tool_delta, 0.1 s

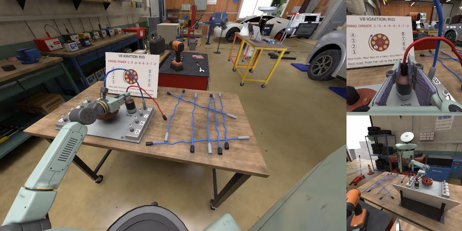R -268 356 571, 34 19 92, 94 1 -35, 18. Base. Head -29 41. Camera 1352, 0 66 75, 100 0 0

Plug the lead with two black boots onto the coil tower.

R501500500500500500482 E500500
